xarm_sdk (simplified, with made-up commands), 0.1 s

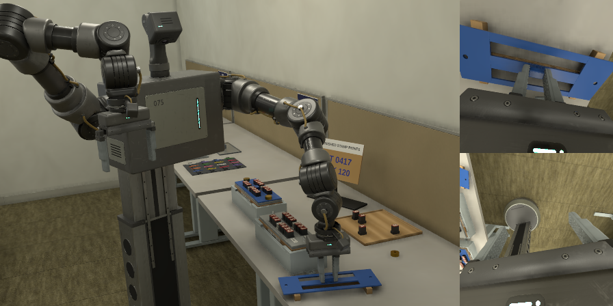R 421 -319 429, 0 0 -100, 0 -100 0, 110. L 624 134 33, 0 0 -100, -55 -83 0, 25. Base. Camera 1523 -853 750, -77 58 -26, 61 79 -6
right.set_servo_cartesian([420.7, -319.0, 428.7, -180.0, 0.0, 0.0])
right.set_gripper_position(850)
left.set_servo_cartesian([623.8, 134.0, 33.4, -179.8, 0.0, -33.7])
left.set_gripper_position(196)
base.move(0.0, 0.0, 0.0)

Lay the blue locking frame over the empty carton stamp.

right.set_servo_cartesian([420.5, -318.9, 428.7, -180.0, -0.1, 0.0])
left.set_servo_cartesian([623.9, 133.8, 42.0, -179.8, 0.0, -33.7])
left.set_gripper_position(125)
base.move(0.1, 0.0, 0.0)
